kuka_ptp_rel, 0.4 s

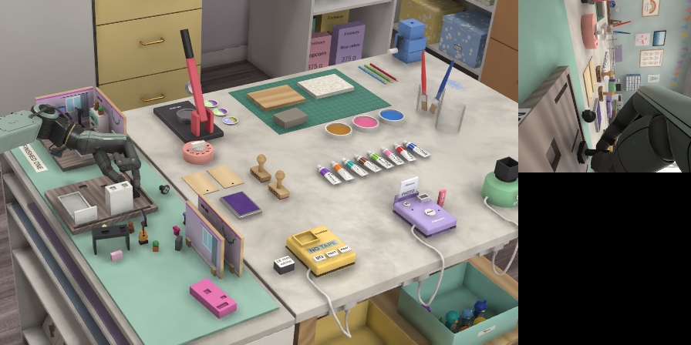R joints -48 14 62 -72 -72 45, 572 214 818, 32 -72 -62, 95 23 22, 0, tips 20 46 149, 22 68 150, 8 53 80, -14 51 71. Torso joints 741. Camera 251 -1519 1951, 30 79 -53, 95 -32 5

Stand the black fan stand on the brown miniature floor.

PTP_REL {A1 1.72, A2 -0.60, A3 3.75, A4 6.15, A5 1.08, A6 -5.19}
GRIP(0.5)
